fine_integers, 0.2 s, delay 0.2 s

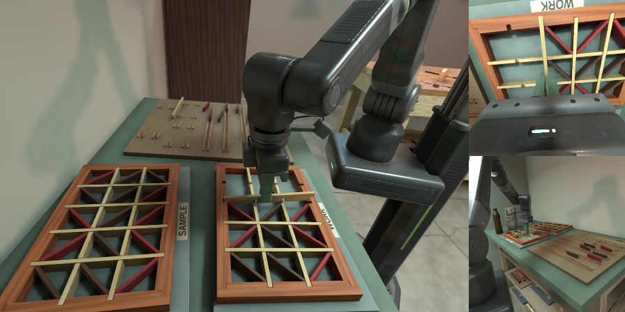R 377 409 49, -10 -3 -99, -26 97 0, 5. Camera 388 796 368, 13 -84 -53, -98 -20 8
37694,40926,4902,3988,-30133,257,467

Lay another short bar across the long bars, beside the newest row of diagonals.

37946,40960,3977,4030,-30386,172,0
